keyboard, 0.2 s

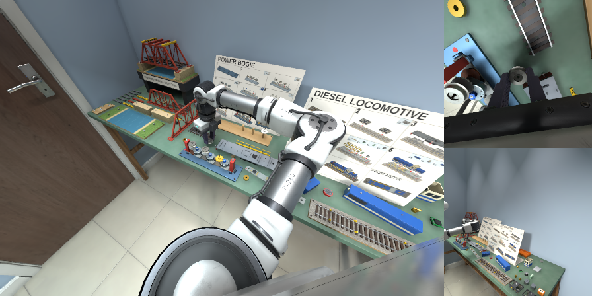R -58 468 489, 0 100 0, 69 0 72, 28. Base. Camera 514, 0 73 68, 100 0 0

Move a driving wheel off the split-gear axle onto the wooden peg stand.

> f18 w1 x28
